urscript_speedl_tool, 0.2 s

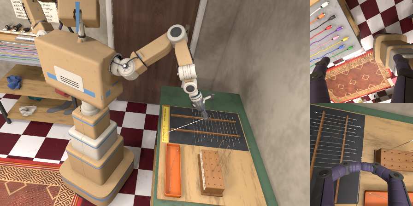R 356 815 791, 54 83 -12, -2 -13 -99, 0, tips 0 -7 129, 0 5 130. L -597 785 1540, 0 100 0, 88 0 -47, 126, tips 0 75 146, 0 -74 147. Base. Camera 1030, 6 68 73, 100 -9 0

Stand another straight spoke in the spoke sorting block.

speedl(in_tool([0.049, 0.200, -0.075, -0.58, 0.32, 0.71]), a=5) # right
rq_move(255) # right
set_thumb([0.000, 0.000, 0.000]) # right
set_index([0.000, 0.000, 0.000]) # right
speedl(in_tool([0.000, 0.000, 0.000, 0.00, 0.00, 0.00]), a=5) # left
rq_move(0) # left
set_thumb([0.000, 0.000, 0.000]) # left
set_index([0.000, 0.000, 0.000]) # left
set_base([0.000, 0.000, 0.00])
